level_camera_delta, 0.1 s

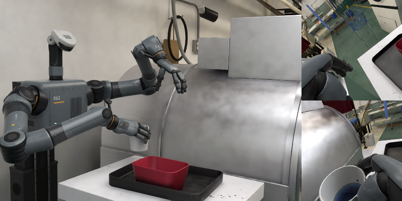R -51 337 1532, 31 58 76, 93 0 -37, 76, tips 15 3 124, 28 97 125, 6 94 125, -17 91 121. L 82 139 1547, 0 100 0, -83 0 55, 96, tips 17 13 122, 29 -106 123, 6 -107 125, -18 -107 121. Camera 470, 0 12 99, 100 -2 0

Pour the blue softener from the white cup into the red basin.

R504475454499510500485t504525499i499484501m500493500r500501500 L499500500500500500500
